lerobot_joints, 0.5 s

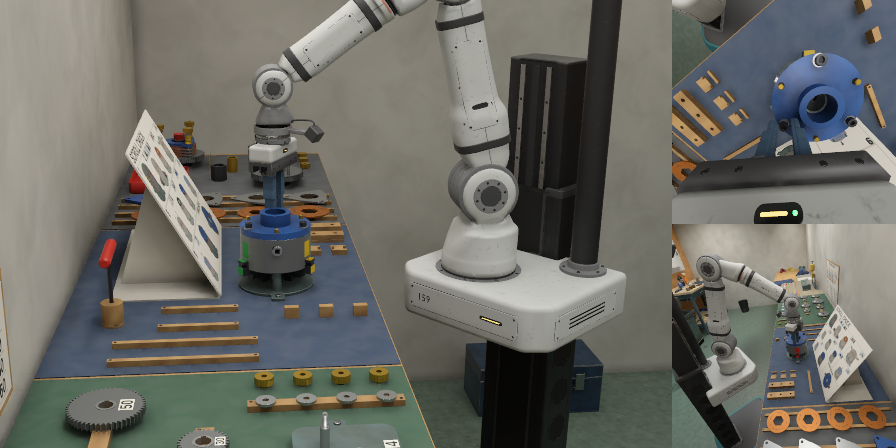R joints 38 6 121 0 53 -151, 373 -245 134, 0 0 -100, 92 39 0, 19. Torso joints 439. Base. Camera 1477 1013 611, -68 -67 -29, -71 71 1
{"j1.pos": 38.1, "j2.pos": 6.1, "j3.pos": 121.1, "j4.pos": 0.2, "j5.pos": 53.0, "j6.pos": -150.9, "grip.pos": 17, "t1.pos": 438.7, "forward.pos": 0.0, "left.pos": 0.0, "turn_left.pos": 0.0}

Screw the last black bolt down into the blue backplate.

{"j1.pos": 38.1, "j2.pos": 6.1, "j3.pos": 121.1, "j4.pos": 0.0, "j5.pos": 53.0, "j6.pos": -157.7, "grip.pos": 0, "t1.pos": 438.7, "forward.pos": -0.1, "left.pos": 0.0, "turn_left.pos": 0.0}
